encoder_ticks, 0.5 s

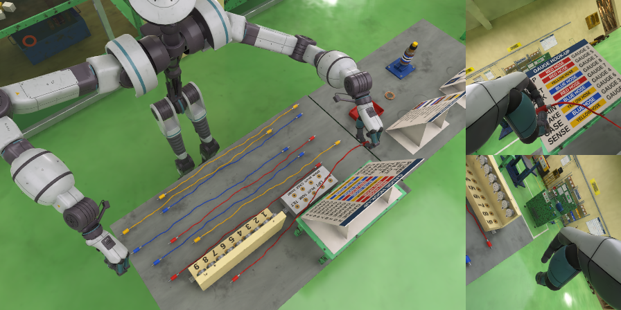R joints 16 108 -27 109 69 -25 9, 578 -652 324, 20 -38 -90, 94 34 7, 13, tips 21 34 153, 23 81 155, 9 54 93. L joints 49 53 -22 97 60 -55 10, 800 390 378, 38 -18 -91, -89 19 -41, 2, tips 24 -41 133, 27 -72 135, 9 -56 79. Torso joints 562. Base. Camera 1021 -468 1580, -38 30 -88, 62 78 0
2228,3280,1743,3290,2830,1761,2145,13,21,34,153,23,81,155,9,54,93,2608,2650,1802,3150,2726,1424,2159,2,24,-41,133,27,-72,135,9,-56,79,562,0,0,2048

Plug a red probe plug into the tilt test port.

2228,3280,1742,3289,2832,1763,2143,14,22,34,154,23,82,155,9,55,93,2689,2585,1783,3191,2694,1424,2195,0,25,-46,131,28,-67,133,9,-56,79,562,0,0,2048
